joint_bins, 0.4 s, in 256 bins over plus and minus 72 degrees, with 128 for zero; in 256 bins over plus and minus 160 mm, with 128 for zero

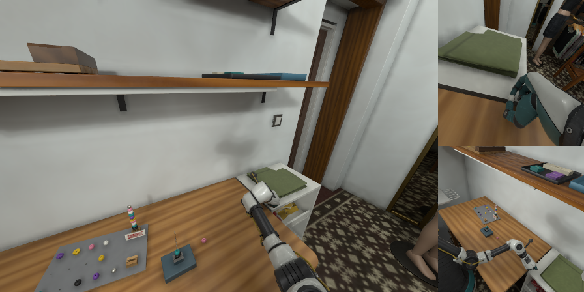R joints 33 29 65 -12 -74 97, 550 -588 17, 39 -7 -92, -15 -99 1, 5, tips 18 32 107, 18 60 108, 6 44 67, -10 41 60, -21 40 54. Torso joints 313. Base. Camera 105 -49 628, 80 -44 -40, -47 -88 3

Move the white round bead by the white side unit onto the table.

132 121 132 118 114 101 5 128 128 128 128 128 128 128 128 128 128 128 128 128 128 128 128 128 128 128
